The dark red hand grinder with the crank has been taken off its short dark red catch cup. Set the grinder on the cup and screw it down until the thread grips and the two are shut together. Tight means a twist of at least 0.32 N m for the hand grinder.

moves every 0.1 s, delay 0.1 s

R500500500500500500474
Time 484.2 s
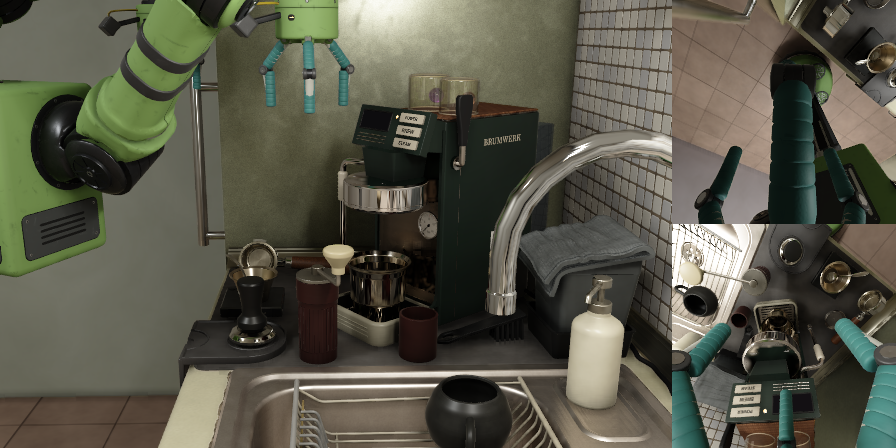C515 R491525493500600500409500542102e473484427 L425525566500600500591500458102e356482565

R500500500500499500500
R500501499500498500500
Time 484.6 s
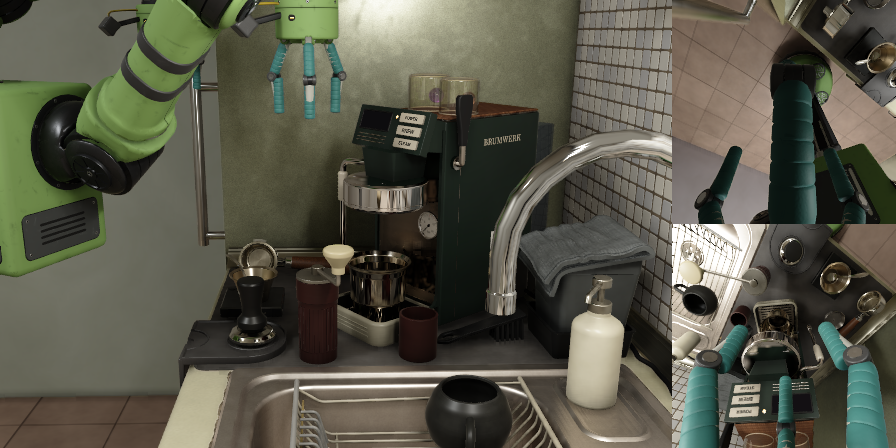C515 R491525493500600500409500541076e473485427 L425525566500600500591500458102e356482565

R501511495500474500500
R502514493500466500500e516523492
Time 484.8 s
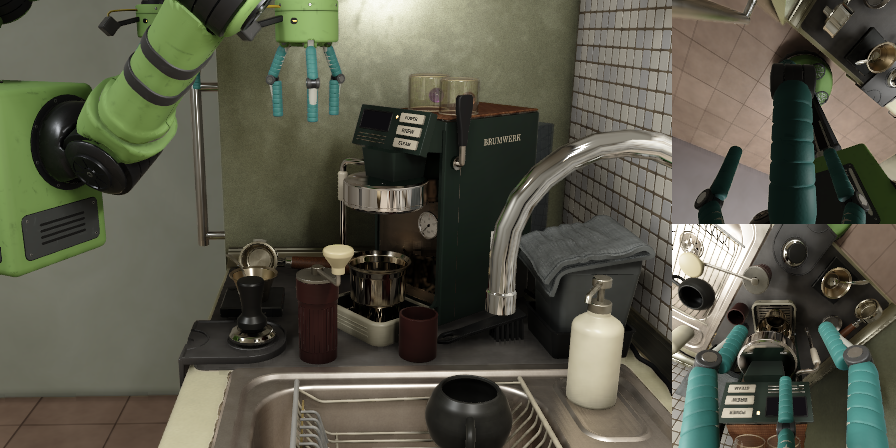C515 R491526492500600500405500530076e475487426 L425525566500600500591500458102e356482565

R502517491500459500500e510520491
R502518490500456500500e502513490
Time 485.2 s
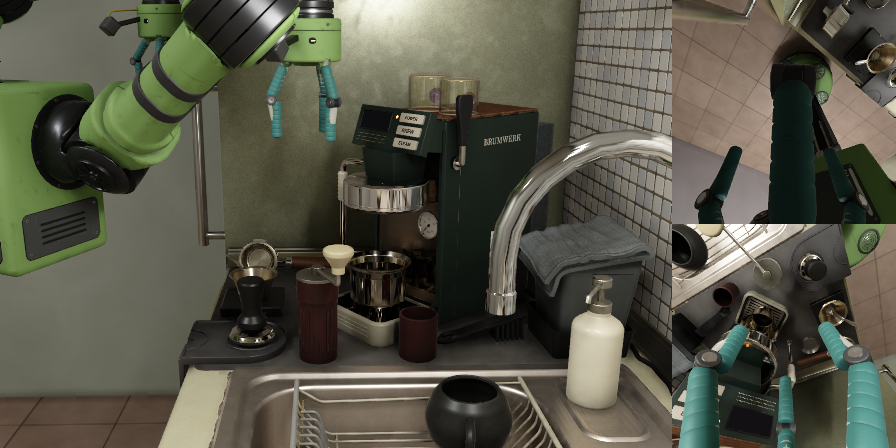C515 R492532489500600500402500479076e479494423 L425525566500600500591500458102e356482565

R501519491500454500500e499512490
R502519491500454500500e501515490
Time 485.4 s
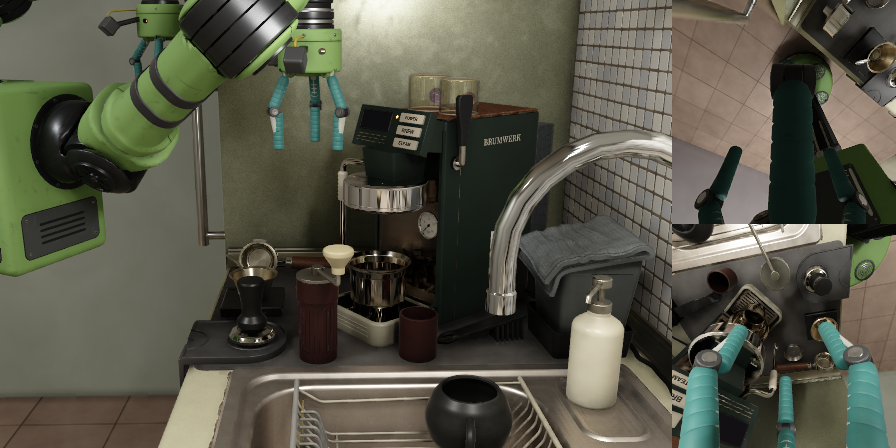C515 R492536487500600500412500452076e479496421 L425525566500600500591500458102e356482565

R502518490500454499500e499514490
R502519490500454499500e499515490
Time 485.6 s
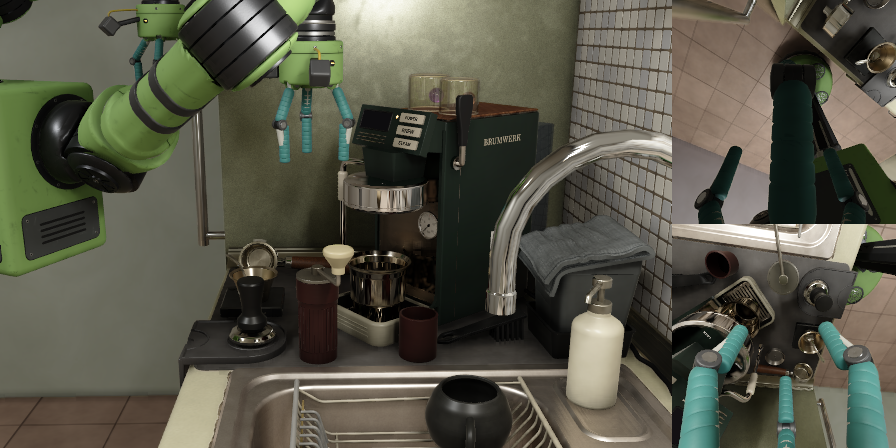C515 R492539485499600501430500429076e479499419 L425525566500600500591500458102e356482565

R502519490499454500500e499514491
R502519490499454500500e497511491
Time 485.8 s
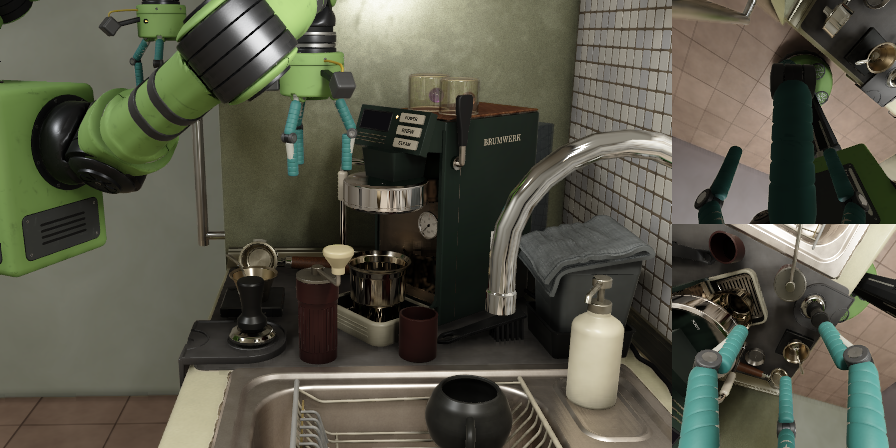C515 R493543483500600501454501411076e479502417 L425525566500600500591500458102e356482565

R501519490499454500500e498515489
R502519490500454500500e499518490
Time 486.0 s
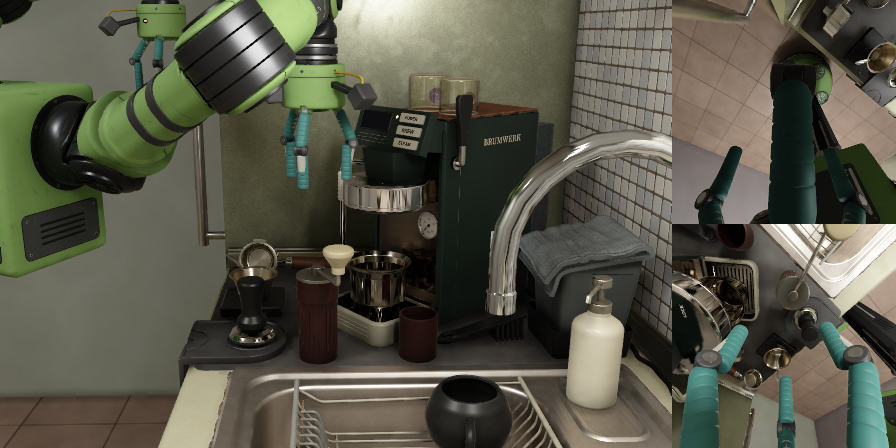C515 R493546482500600500481500402076e479504416 L425525566500600500591500458102e356483565

R501519490500454500500
R502520490500454500500
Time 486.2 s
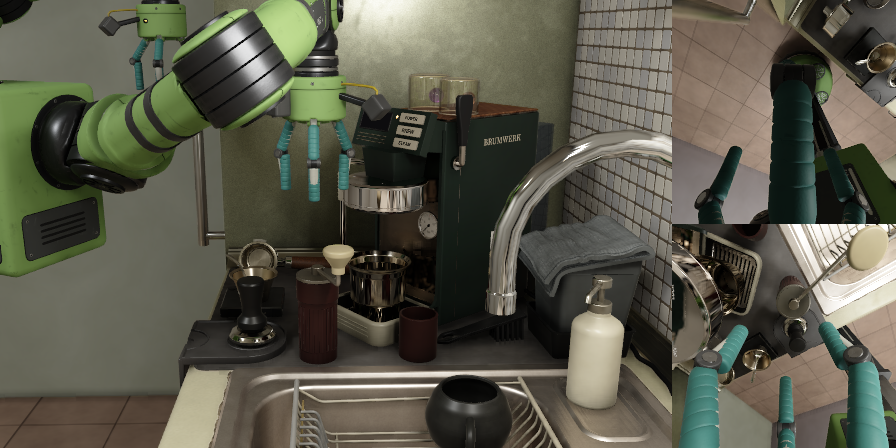C515 R493550480500600500511500401076e478507414 L425525566500600500591500458102e356482565

R502524490500457500500
R502529491500460500500
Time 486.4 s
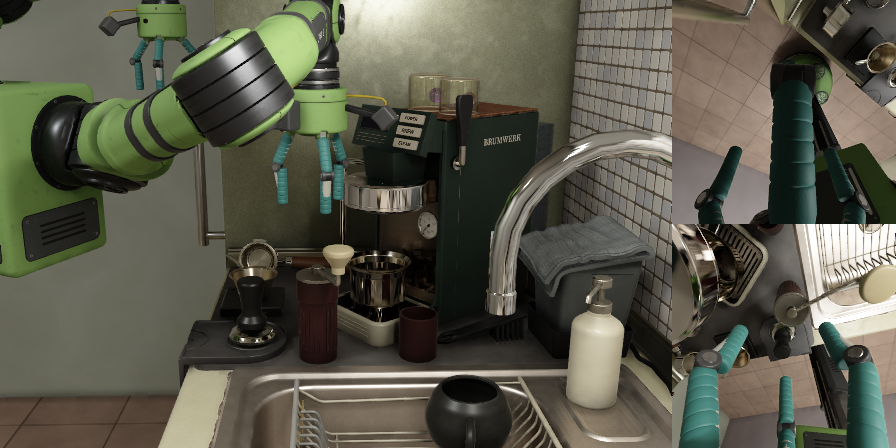C515 R494554478500600500539500408076e478511412 L425525566500600500591500458102e356483565

R501532493500468500500
R500532495500478499500
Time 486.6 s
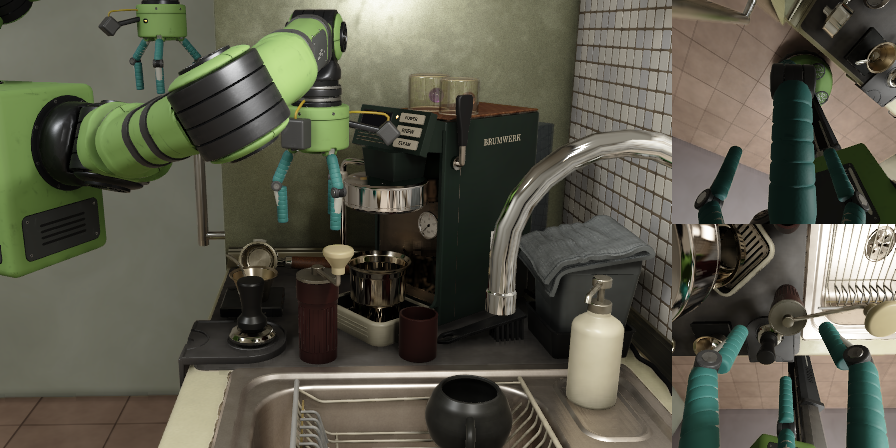C515 R494559476499600500560500420076e477515410 L425525566500600500591500458102e356483565

R500525497500488499500
R500516499
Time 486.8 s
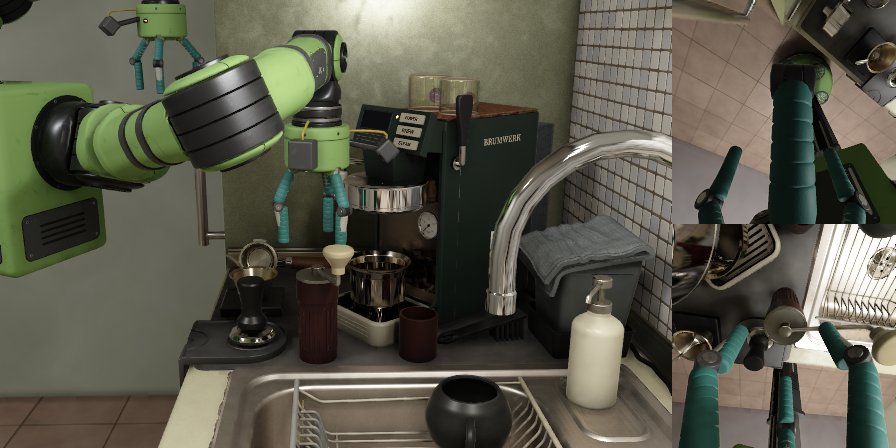C515 R494565475500600500570500428076e476517409 L425525566500600500591500458102e356483565

R500507500500498500500
hold
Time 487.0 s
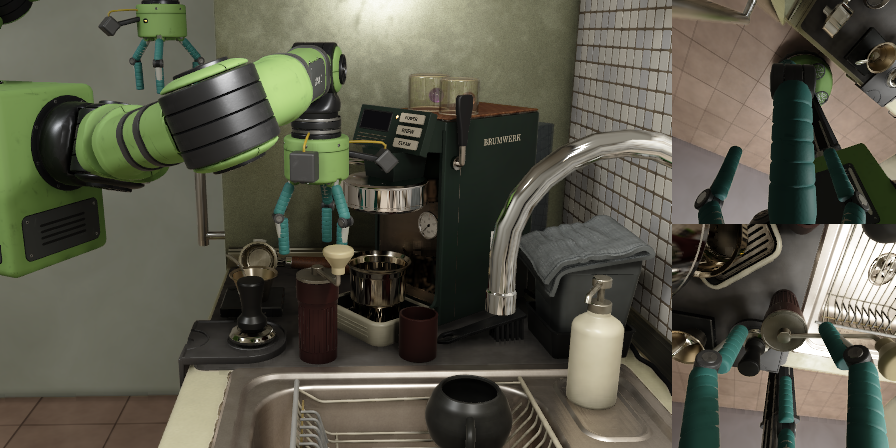C515 R494568475500600500572500430076e476517408 L425525566500600500591500458102e356483565

hold
R500501500
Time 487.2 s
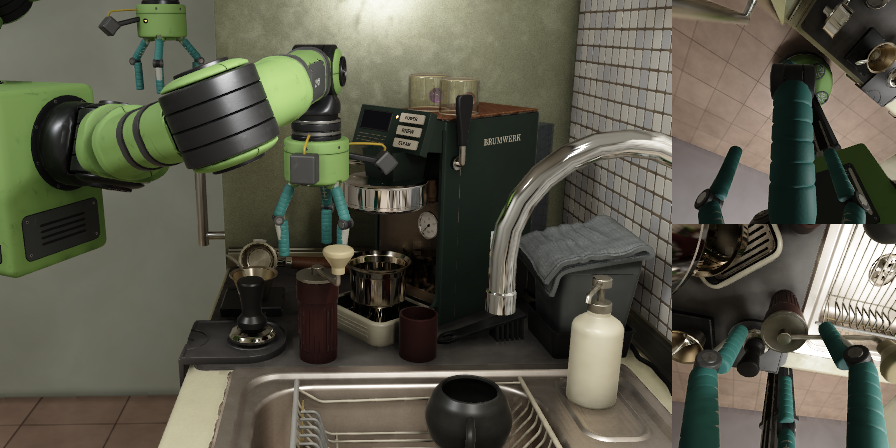C515 R494568475500600500572500431076e476517408 L425525566500600500591500458102e356483565

R500505500
R499510500
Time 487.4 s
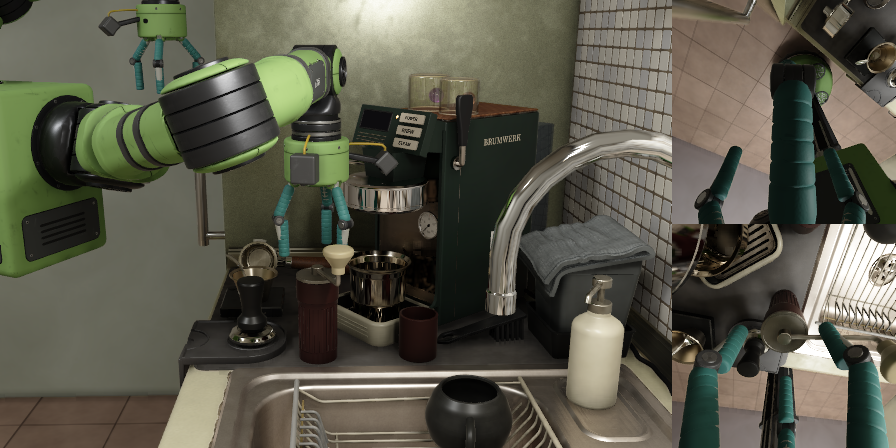C515 R494568475500600500572500431076e476517408 L425525566500600500591500458102e356483565

R499520500
R500528500
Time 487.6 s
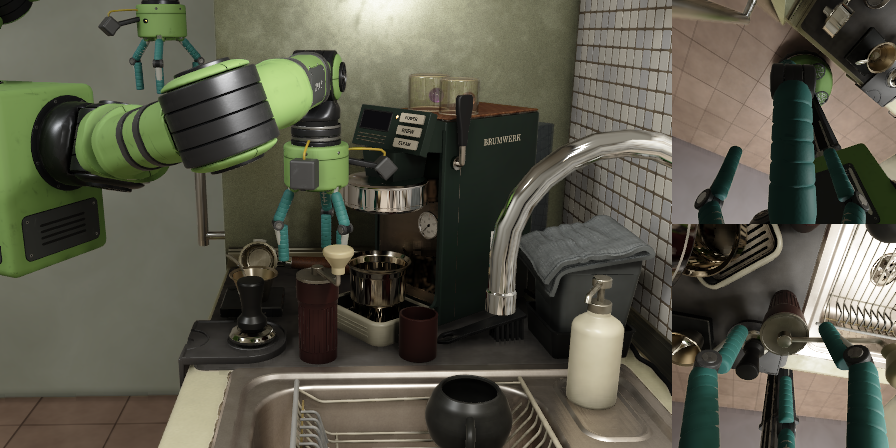C515 R494571475500600500572500431076e476517408 L425525566500600500591500458102e356483565

R500537500
R500542500
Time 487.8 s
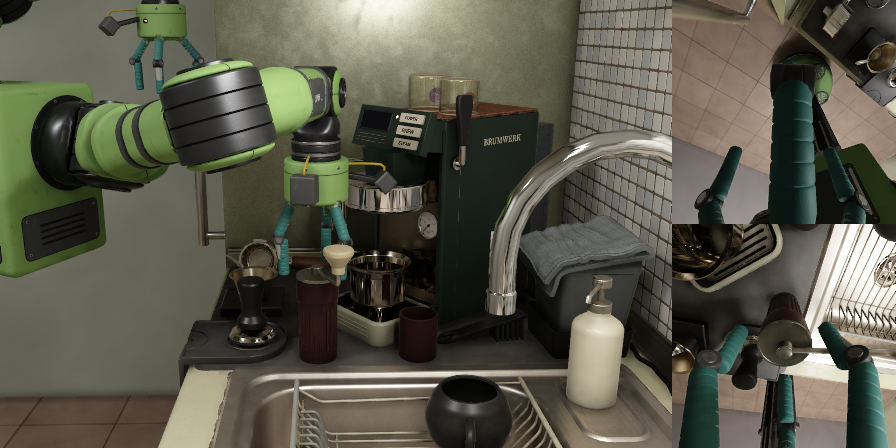C515 R494576475500600500572500431076e476517408 L425525566500600500591500458102e356483565

R500541500
R500536500
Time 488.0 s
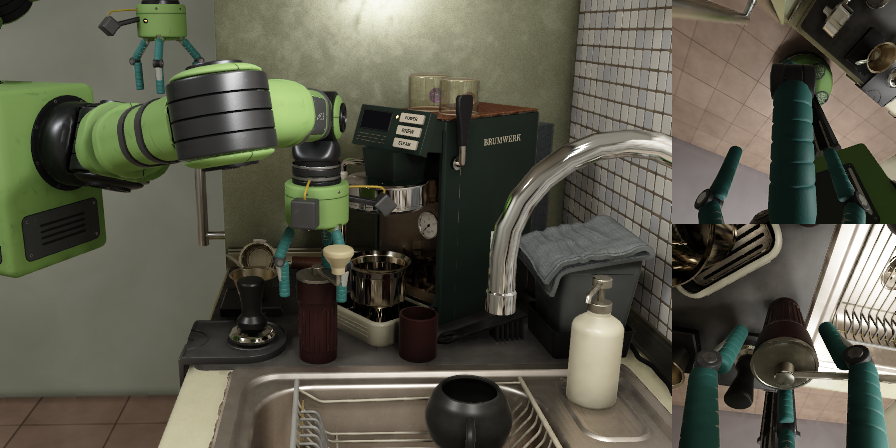C515 R494585475500600500572500431076e476517408 L425525566500600500591500458102e356483565

R500527500
R499518500
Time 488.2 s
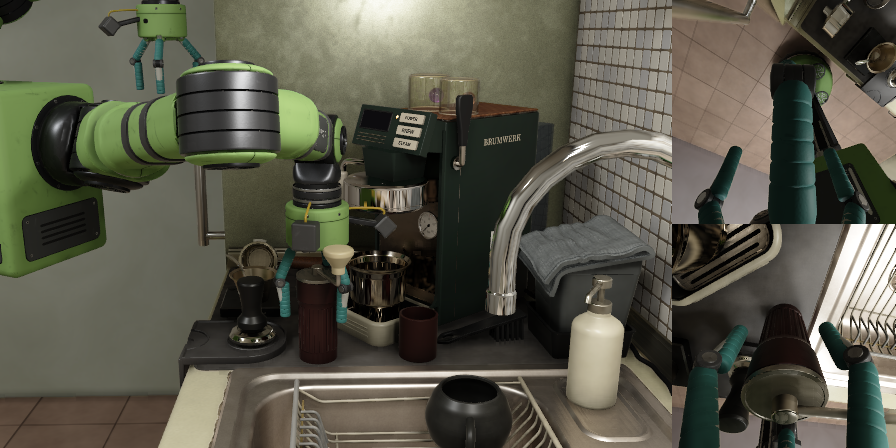C515 R494591475500600500572500431076e477517409 L425525566500600500591500458102e356483565

R499509500
hold
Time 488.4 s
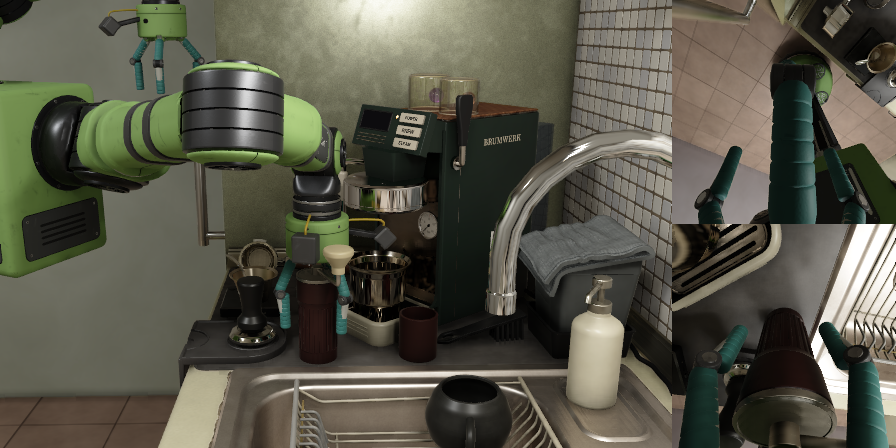C515 R494594475500600500572500431076e478517410 L425525566500600500591500458102e356483565

hold
hold
R501500500500500500462
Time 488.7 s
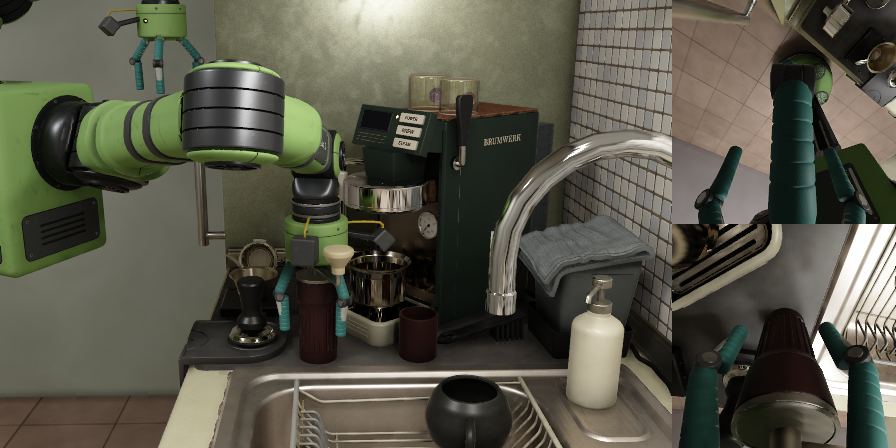C515 R494594475500600500572500431076e478517410 L425525566500600500591500458102e356483565

hold
hold
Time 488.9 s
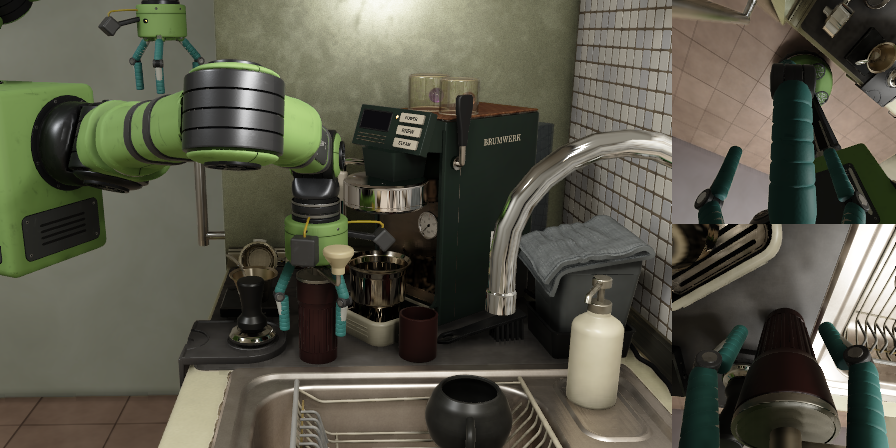C515 R494594475500600500572500431075e478517410 L425525566500600500591500458102e356483565

hold
hold
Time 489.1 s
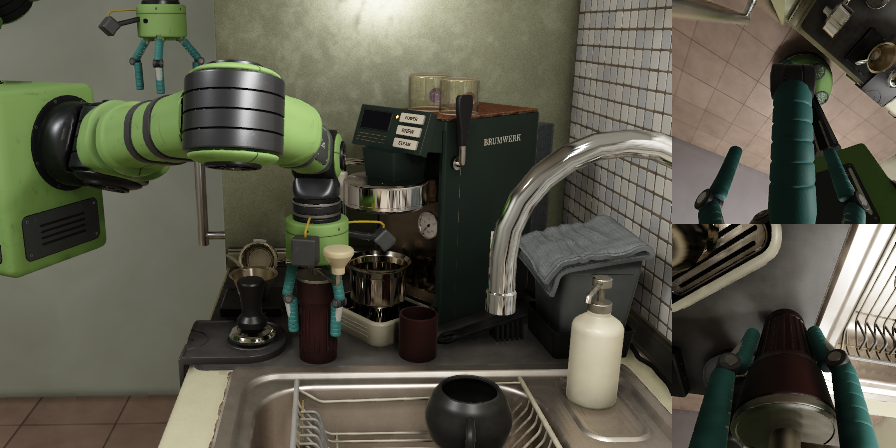C515 R494594475500600500572500431052e478517410 L425525566500600500591500458102e356483565

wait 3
R500498500
R500495500
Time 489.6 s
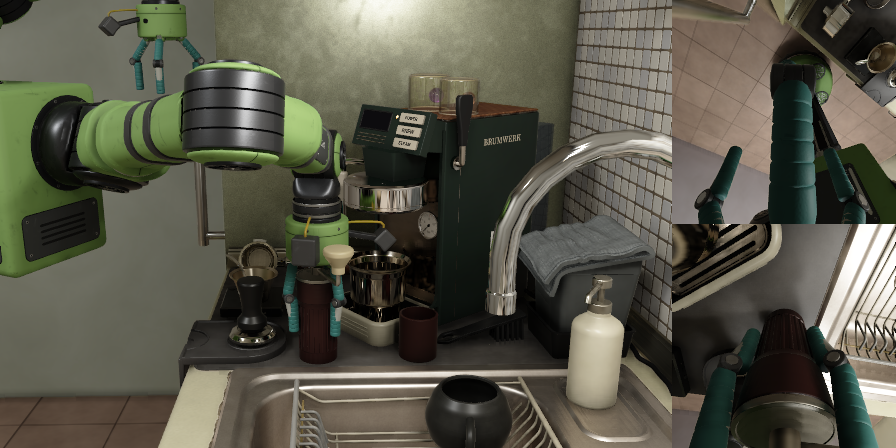C515 R494594475500600500572500431052e478517410 L425525566500600500591500458102e356483565

R503490499
R507482498e496502496
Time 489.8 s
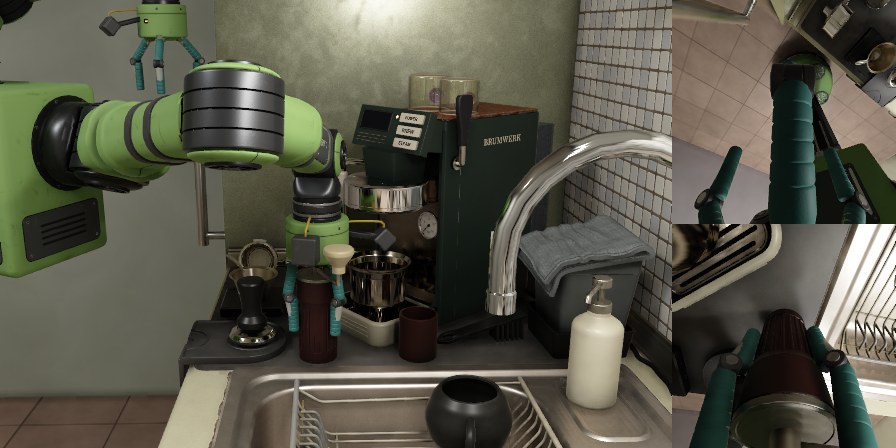C515 R494594475500600500572500431052e478517410 L425525566500600500591500458102e356483565

R516471496e495503495
R525459494
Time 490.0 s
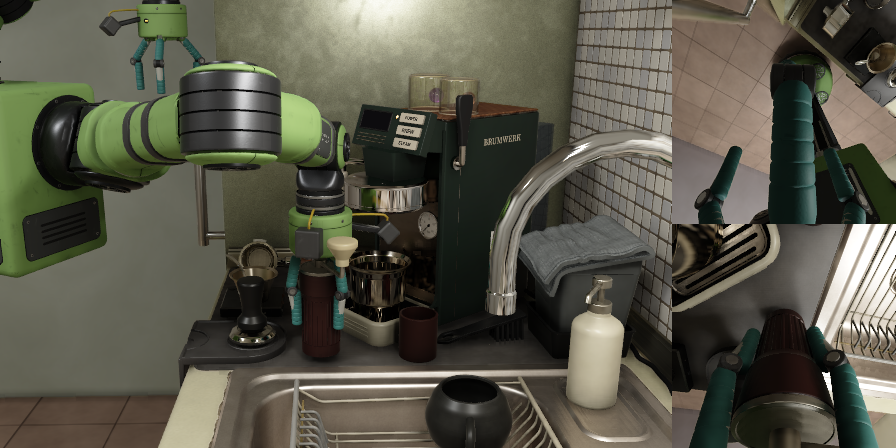C515 R496591475500600500572500431052e478517409 L425525566500600500591500458102e356482565

R534454492
R540455492
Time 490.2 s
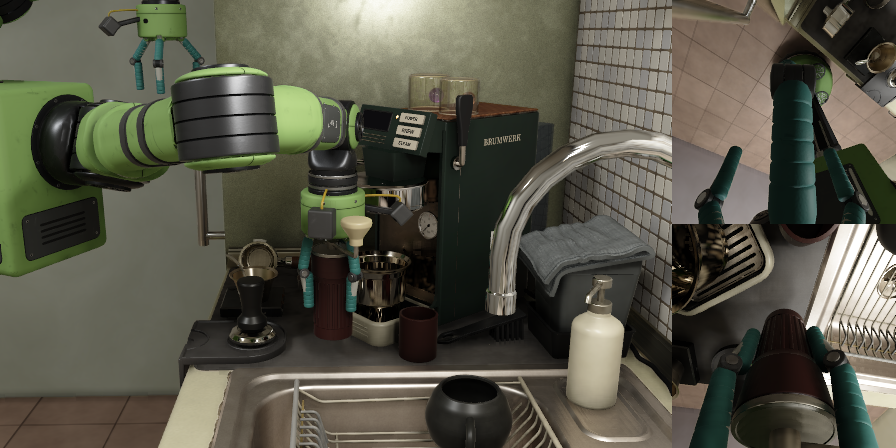C515 R501583474500600500572500431052e477518409 L425525566500600500591500458102e356482565

R544464494
R546473496500499499500
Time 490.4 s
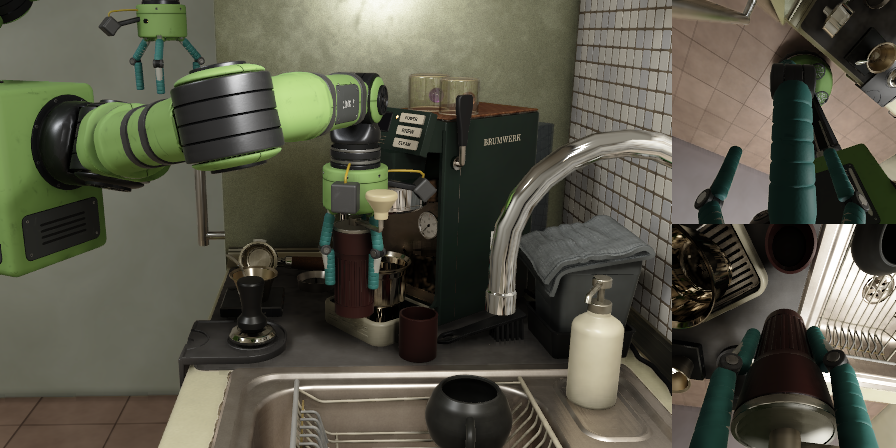C515 R509575472499600500572501431052e477518409 L425525566500600500591500458102e356482565

R543485498
R538493500
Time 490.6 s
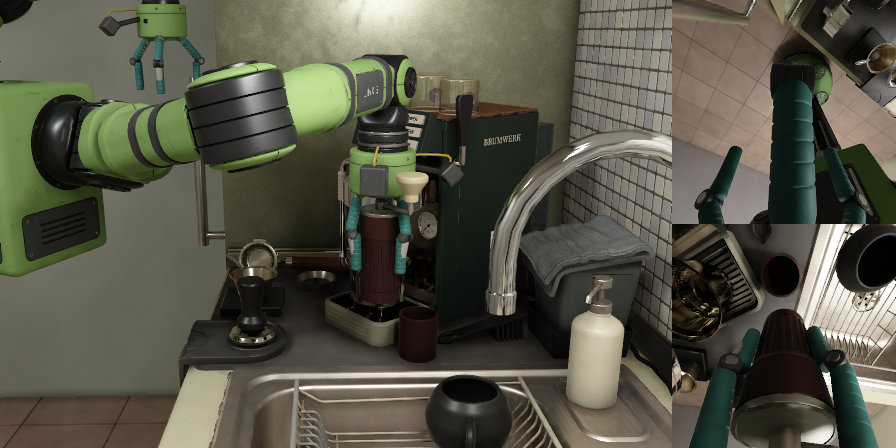C515 R517570472499600500572501431052e480518411 L425525566500600500591500458102e356482565

R527498501
R516500501
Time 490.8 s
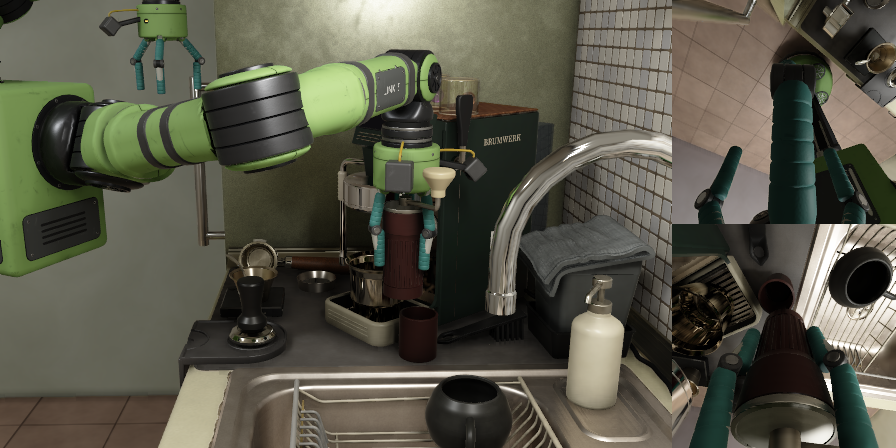C515 R524570472500600500573501431052e483518414 L425525566500600500591500458102e356482565

R506500500
R501499500500499500500
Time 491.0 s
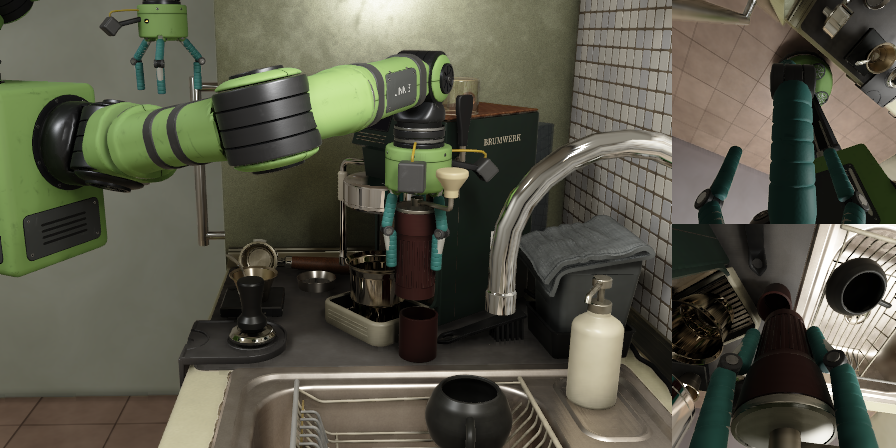C515 R527570472500600500573500431052e485519415 L425525566500600500591500458102e356482565

hold
hold
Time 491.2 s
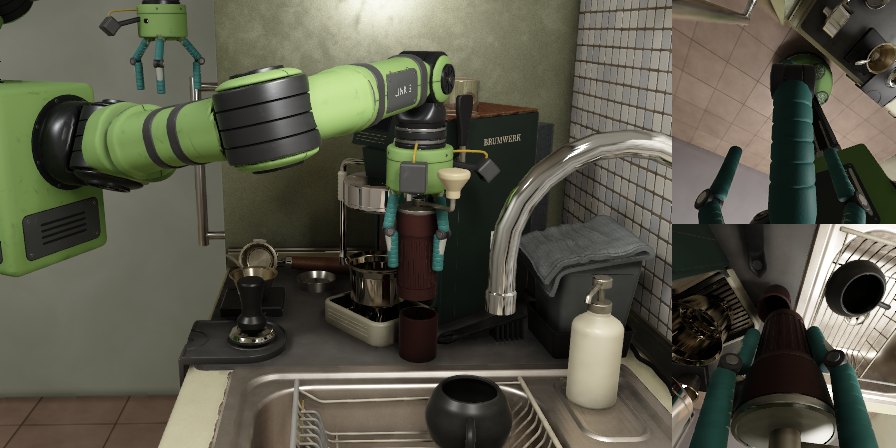C515 R527570472500600500573500432052e485519416 L425525566500600500591500458102e356482565

hold
R500502502
R501507505
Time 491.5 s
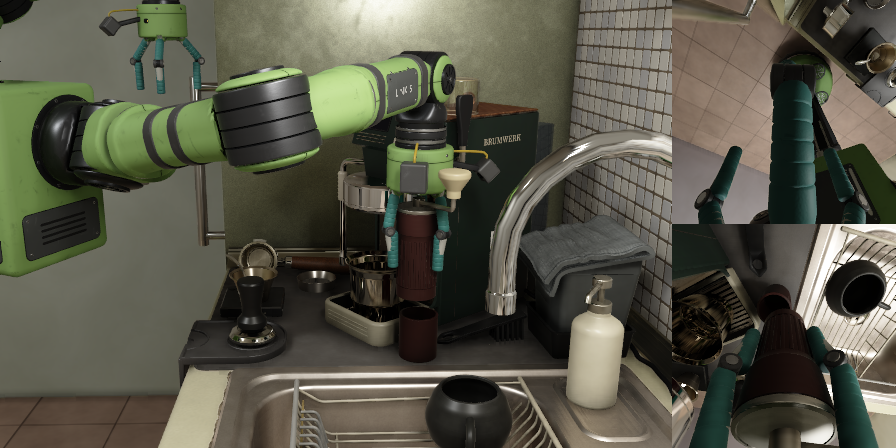C515 R527570472500600500573501432052e485519416 L425525566500600500591500458102e356482565

R503512508
R504514510
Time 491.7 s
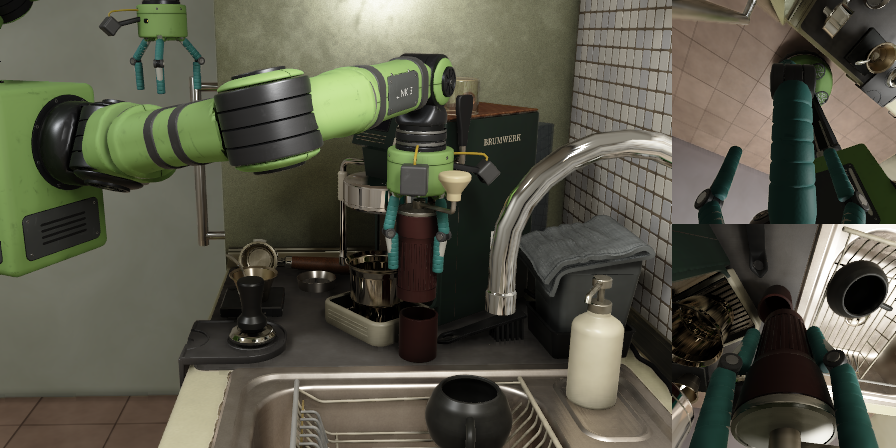C515 R527572473500600500573501432052e486519416 L425525566500600500591500458102e356482565

R504513509
R502511507
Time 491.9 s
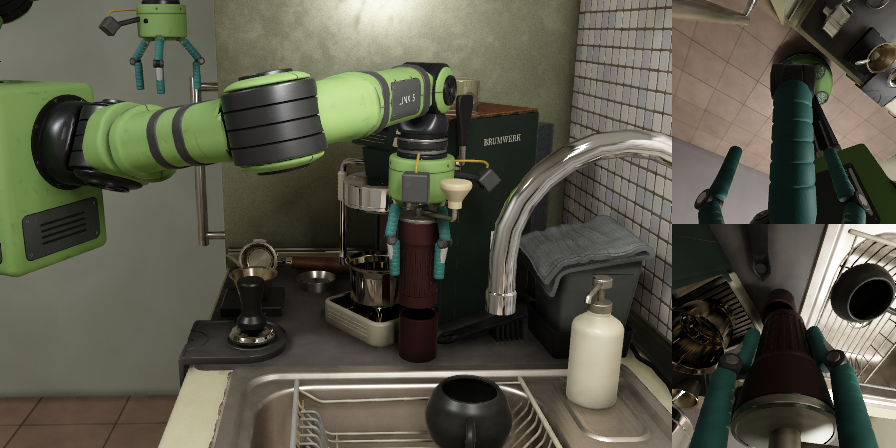C515 R528575474500600500573501432052e487520417 L425525566500600500591500458102e356482565

R501507504
R499504501
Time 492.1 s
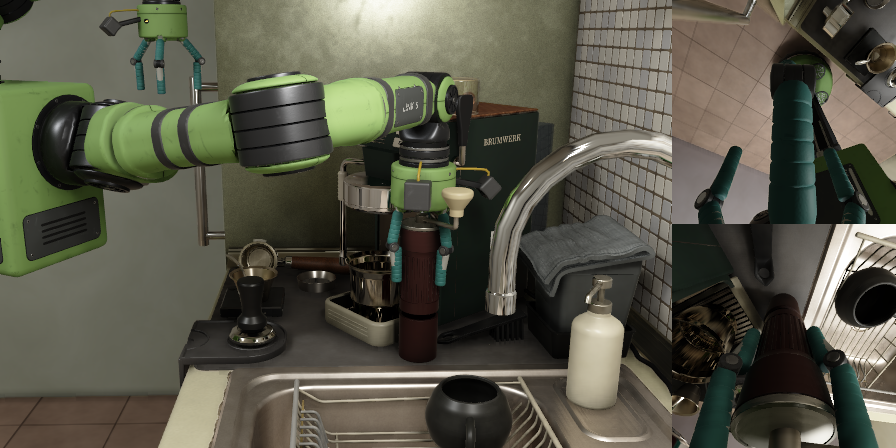C515 R529577476499600500573501432052e488520419 L425525566500600500591500458102e356482565

R499505499499500500500
R500506499499502500500
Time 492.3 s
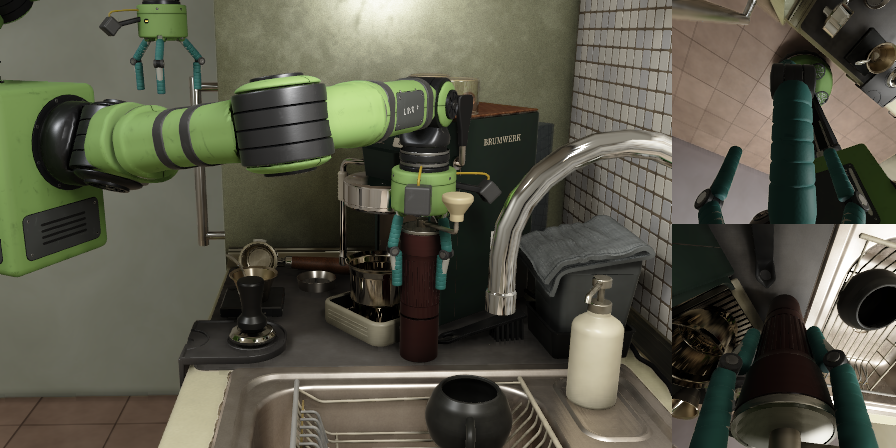C515 R529578476500600500573501432052e488520419 L425525566500600500591500458102e356482565

R500507499498512500500
R501508499499524501500
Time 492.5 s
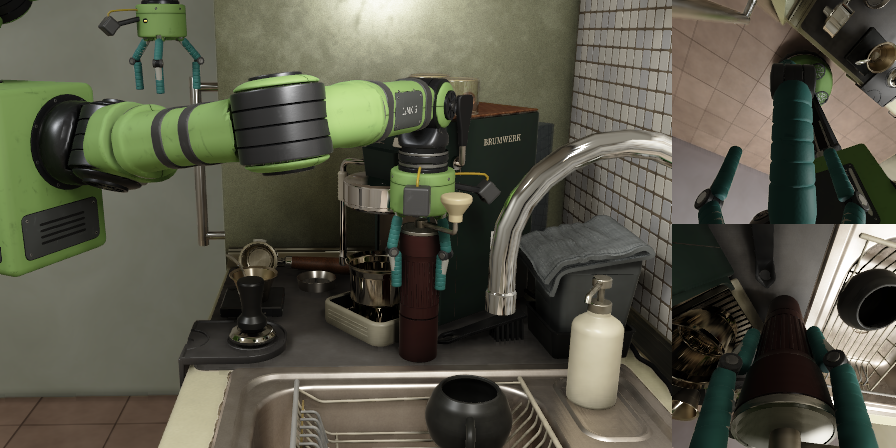C515 R528579476500600500573500432052e489520419 L424525566500600500591500458102e356482565

R501508498499537501500
R501508498499545501500e501502501
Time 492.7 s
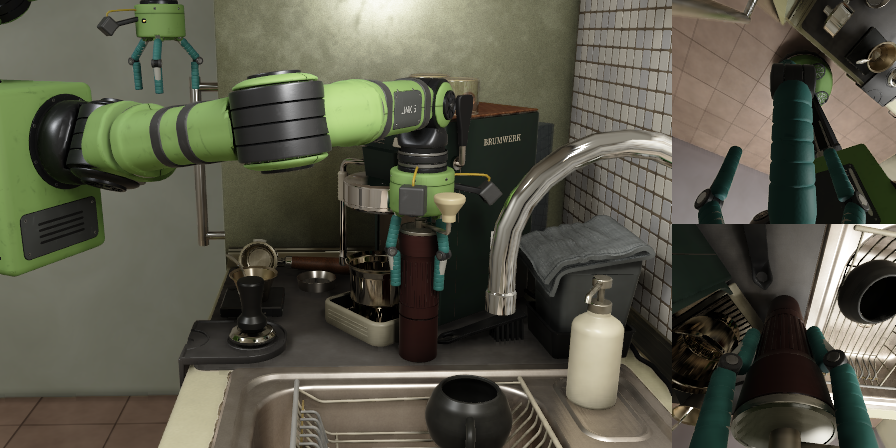C515 R528579477500600500564500423052e489520419 L424525566500600500591500458102e356482565

R500508499498550500500
R500508499498551501500
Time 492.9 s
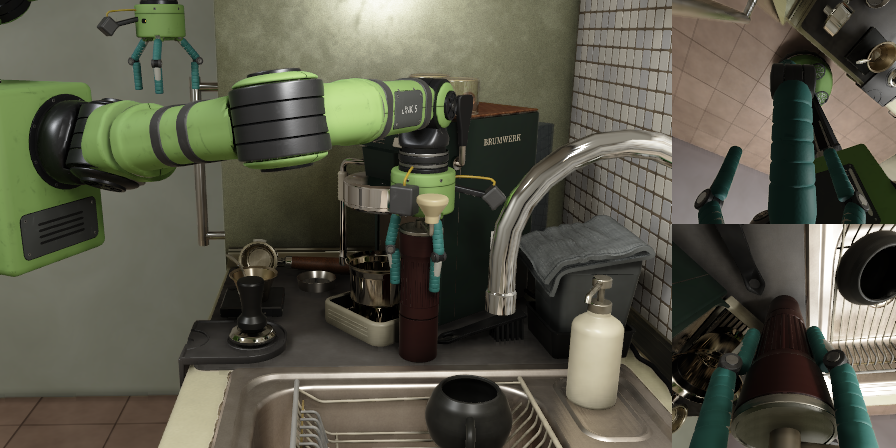C515 R529579476500600500540500409052e489520419 L424525566500600500591500458102e356482565

R500508499499551501500
R500508498499550501500
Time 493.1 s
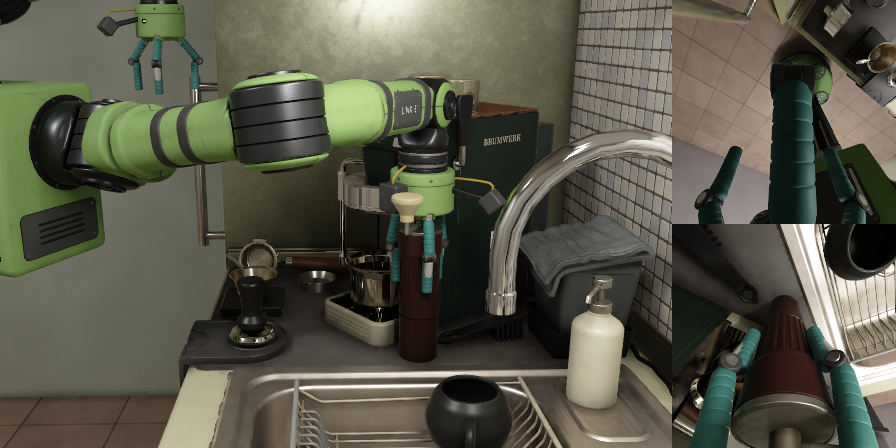C515 R528579477500600500509500400052e489520419 L424525566500600500591500458102e356483565

R500508499499545501500
R500507499499537501500
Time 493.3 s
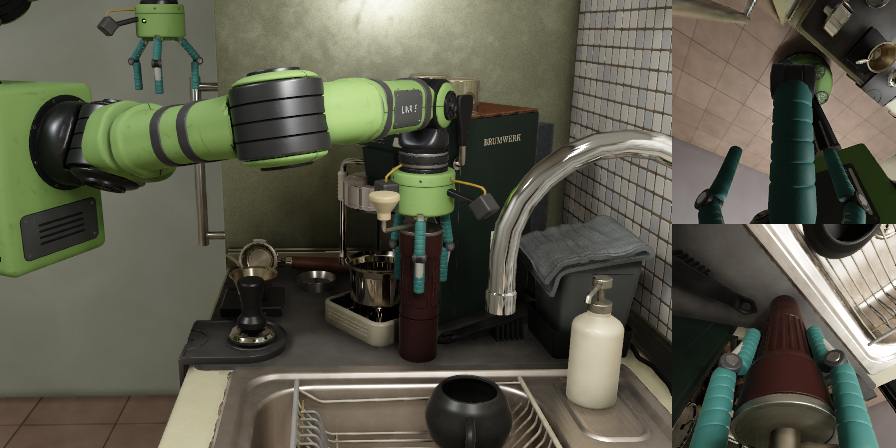C515 R529579476500600500478500402052e489519419 L424525566500600500591500458102e356483565

R500501499499523501500
R499496500500509500500
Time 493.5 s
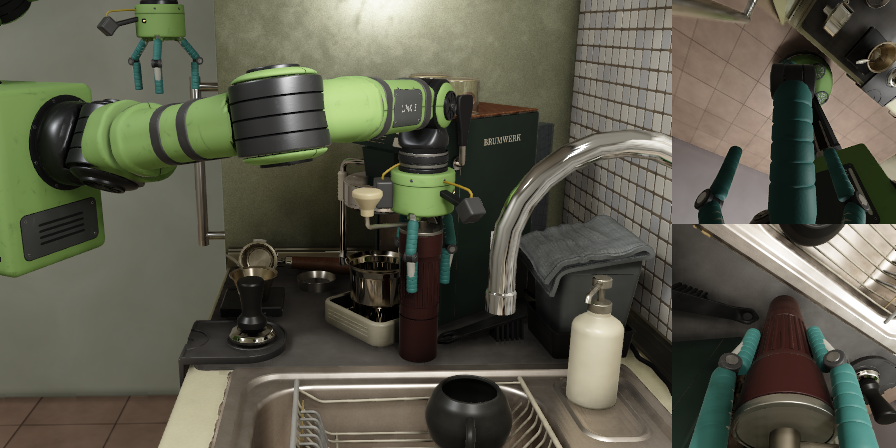C515 R529579476500600500454500411052e488519419 L424525566500600500591500458102e356483565

R499494500500492500500
R499494500500477500500
